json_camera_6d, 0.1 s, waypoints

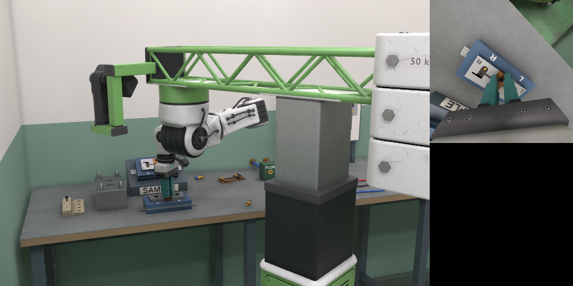R -178 188 1763, 1 98 22, -41 20 -89, 16. Base. Camera 1455, -1 -98 -22
{"arm": {"position": [-0.178, 0.188, 1.763], "rotation": [0.911, 0.085, -0.404, -0.413, 0.204, -0.888], "gripper": 0.016}, "base": [0.000, 0.000, 0.000]}

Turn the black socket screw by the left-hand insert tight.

{"arm": {"position": [-0.178, 0.189, 1.762], "rotation": [0.915, 0.083, -0.395, -0.404, 0.205, -0.892], "gripper": 0.000}, "base": [0.000, 0.000, 0.000]}
